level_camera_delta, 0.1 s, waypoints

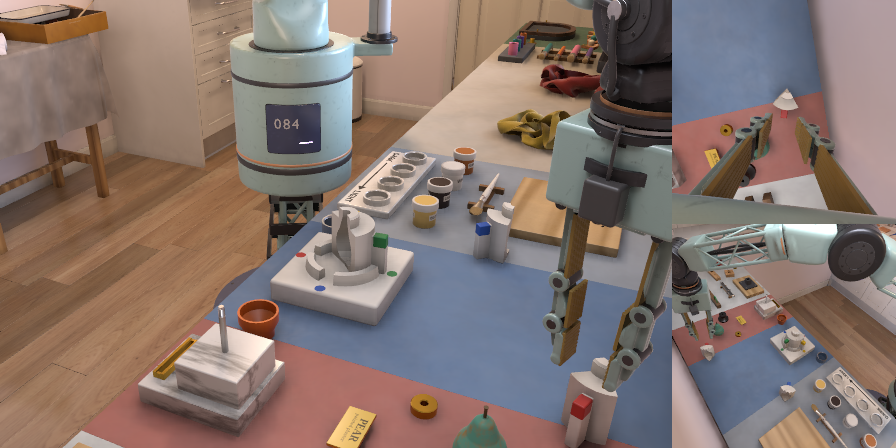R 261 425 538, 0 100 0, 70 0 -72, 44. Base. Camera 558, 0 46 89, 100 0 0

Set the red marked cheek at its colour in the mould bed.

R499521500500500500500 B500500500
